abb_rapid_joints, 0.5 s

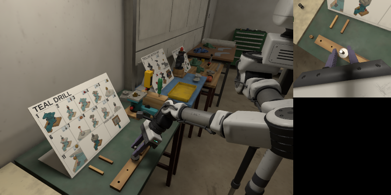R joints -107 97 112 136 143 64 -89, 577 304 71, 45 41 -79, 67 -74 0, 32. Torso joints 668. Base. Camera 302 756 593, 41 -78 -47, -87 -49 5
MoveAbsJ [-106.5,96.6,112.1,136.5,142.6,64.1,-89.3], vmax, fine, tool0;
g_MoveTo 32.1;
Set_torso [668.3];
Set_base [0.0,0.0,0.0];

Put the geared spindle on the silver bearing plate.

g_MoveTo 0.1;
